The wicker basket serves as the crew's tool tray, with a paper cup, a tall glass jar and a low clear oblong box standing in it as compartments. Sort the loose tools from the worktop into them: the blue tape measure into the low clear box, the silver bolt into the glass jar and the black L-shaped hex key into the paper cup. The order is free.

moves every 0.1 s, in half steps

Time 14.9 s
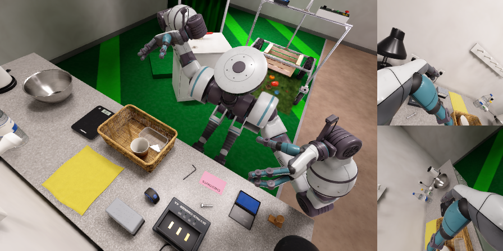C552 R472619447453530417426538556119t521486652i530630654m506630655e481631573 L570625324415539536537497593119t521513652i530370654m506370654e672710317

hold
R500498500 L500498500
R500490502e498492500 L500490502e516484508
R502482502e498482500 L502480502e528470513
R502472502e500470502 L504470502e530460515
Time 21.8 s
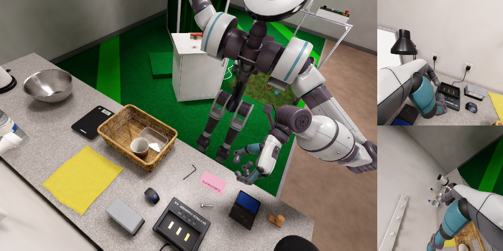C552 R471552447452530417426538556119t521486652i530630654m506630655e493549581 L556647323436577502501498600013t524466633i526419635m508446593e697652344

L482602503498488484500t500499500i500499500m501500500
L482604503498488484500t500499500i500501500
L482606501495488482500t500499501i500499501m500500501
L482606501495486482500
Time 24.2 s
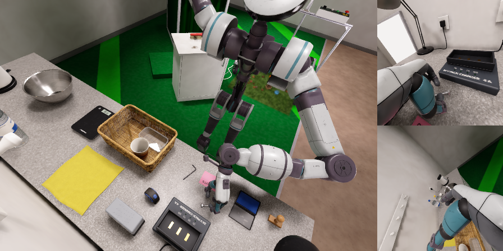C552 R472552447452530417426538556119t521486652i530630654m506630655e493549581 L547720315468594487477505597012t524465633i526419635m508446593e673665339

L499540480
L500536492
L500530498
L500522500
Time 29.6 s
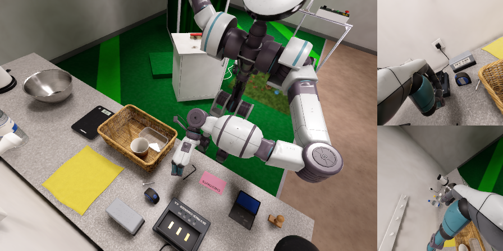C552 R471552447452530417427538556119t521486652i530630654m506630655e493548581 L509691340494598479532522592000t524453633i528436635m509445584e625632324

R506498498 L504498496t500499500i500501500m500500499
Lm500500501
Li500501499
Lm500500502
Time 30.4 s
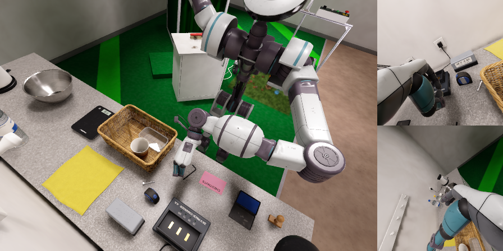C552 R472552446452530417426538556119t521486652i530630654m506630655e493549581 L510692340493598479529522593000t524455633i527431635m509446588e624630324

L523512519502480508500t500506500m500501504e488476500
L527516525504474510500m500500502e486482500
L531516525504470512500e484484500
L533518527504470512500e482486501
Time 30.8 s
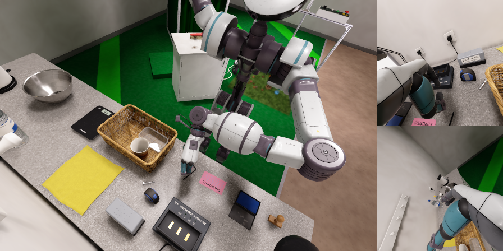C552 R472552447452530417426538556119t521486652i530630654m506630655e494548581 L517695345488597480507521598007t524461633i527422635m509446592e622626324

L533518527504470512500e480490501
L531518527506468512500e480492503
L531520527506468510500e478492503
L531518527504468510500e478492503
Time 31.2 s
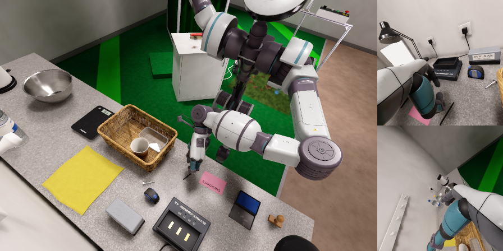C552 R472552447452530417426538556119t521486652i530630654m506630655e493549581 L523698350484597481486517598007t524462633i527422635m509446592e619624324

L533522529504468510500e478496503
L531522527506468512500e482496503
L531522525506468512500e482496503
L531524525504468512500e482498505
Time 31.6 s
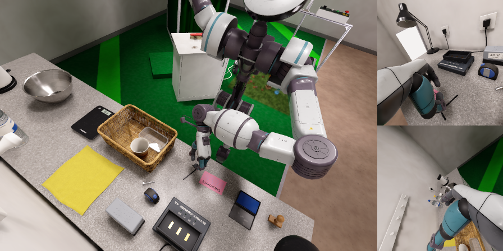C552 R472552447452530417426538556119t521486652i530630654m506630655e493549581 L530703356479596480460510591007t524462633i527422635m509446592e615623325

L529524525504470510500e482500505
L527526525506470510500e482498505
L525530521506472510500e482498503
L519526517504474510500e480492503
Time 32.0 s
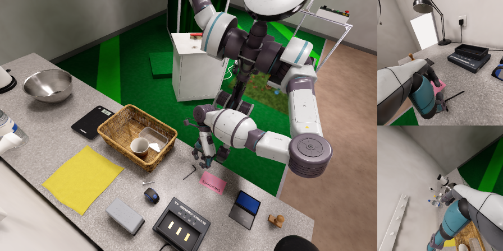C552 R472552447452530417426538556119t521486652i530630654m506630655e493549581 L535708360476595478443504582007t524462633i527422635m509446592e612623326

L512522512504480508500e480488505
L508516508502486504500e484486504
L504510504502492502500e490488502
hold
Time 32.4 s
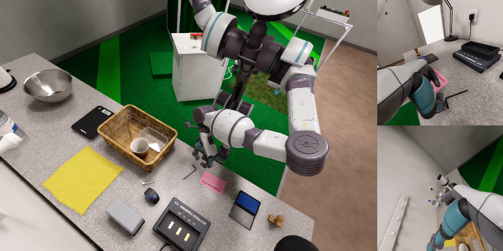C552 R472552447452530417426538556119t521486652i530630654m506630655e494548581 L537712362474594477434500575007t524462633i527422635m509446592e609621326

hold
hold
hold
L498502498e494492500
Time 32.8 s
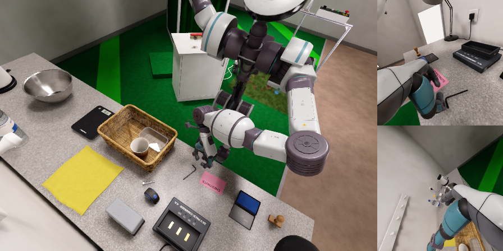C552 R472552447452530417426538556119t521486652i530630654m506630655e493549581 L537712362474594477434500575007t524462633i527422635m509446592e608620326

L496506496e488480502
L492516490e480474505
L486524484e482486505
L483534480
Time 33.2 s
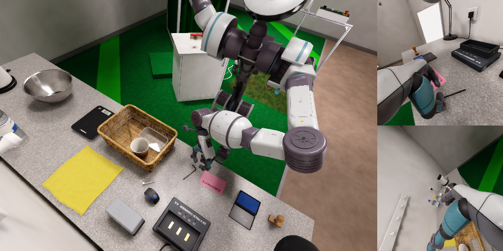C552 R472552447452530417426538556119t521486652i530630654m506630655e493549581 L535716360474594477434500575007t524462633i527422635m509446592e605617327

L481540481500502500500
L485542482
L490538486
L496534494
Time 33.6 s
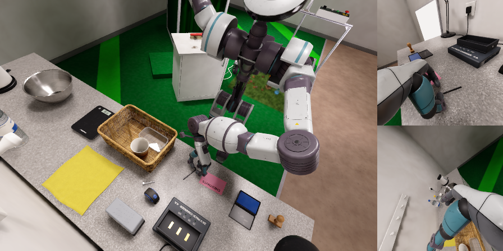C552 R472552447452530417426538556119t521486652i530630654m506630655e493549581 L532725356474594477434500575007t524462633i527422635m509446592e603621328

L498530498
L500522500
L500516500
R500500500 L500512500
